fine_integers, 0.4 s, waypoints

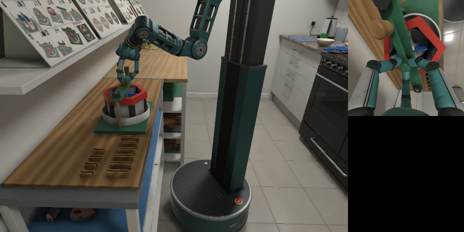R 487 -37 207, 23 -8 -97, -27 95 -15, 20, tips 0 -20 151, 12 7 151, -19 11 152. Base. Camera 670 926 527, -35 -81 -47, -92 40 0
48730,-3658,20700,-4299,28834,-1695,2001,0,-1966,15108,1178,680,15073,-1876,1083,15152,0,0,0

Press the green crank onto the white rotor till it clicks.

48759,-3695,20130,-4321,28988,-1648,502,0,536,13807,-1618,-918,12884,1127,-619,13052,2,0,3
